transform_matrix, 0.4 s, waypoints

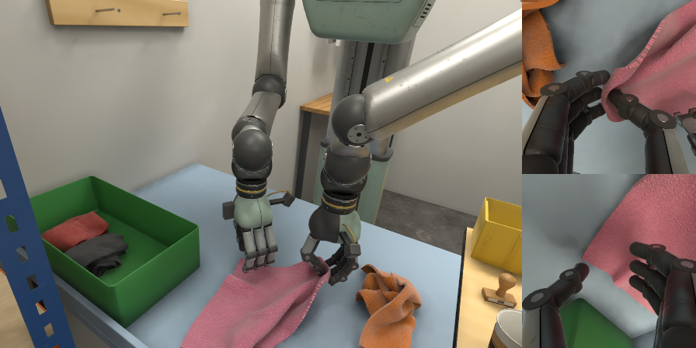R 476 -24 55, 3 4 -100, 49 87 5, 48, tips 0 -33 145, 23 32 146, 0 32 147, -23 32 147. L 442 134 71, 1 0 -100, 59 -81 1, 5, tips 0 8 142, 23 -8 145, 0 -15 147, -23 -9 145. Base. Camera 922 271 506, -76 -47 -44, -55 83 5
right matrix: -0.869 0.495 0.029 0.476 0.495 0.868 0.037 -0.024 -0.007 0.047 -0.999 0.055; gripper: 0.048; thumb: 0.000 -0.033 0.145; index: 0.023 0.032 0.146; middle: 0.000 0.032 0.147; ring: -0.023 0.032 0.147
left matrix: 0.809 0.587 0.005 0.442 0.587 -0.809 -0.004 0.134 0.002 0.007 -1.000 0.071; gripper: 0.005; thumb: 0.000 0.008 0.142; index: 0.023 -0.008 0.145; middle: 0.000 -0.015 0.147; ring: -0.023 -0.009 0.145
base: 0.000 0.000 0.000

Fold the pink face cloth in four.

right matrix: -0.871 0.491 0.028 0.475 0.491 0.870 0.037 -0.025 -0.006 0.046 -0.999 0.054
left matrix: 0.809 0.587 0.005 0.442 0.588 -0.809 -0.004 0.134 0.002 0.007 -1.000 0.071; gripper: 0.000; thumb: 0.000 -0.002 0.137; index: 0.023 -0.005 0.144; middle: 0.000 -0.006 0.144; ring: -0.023 -0.005 0.144
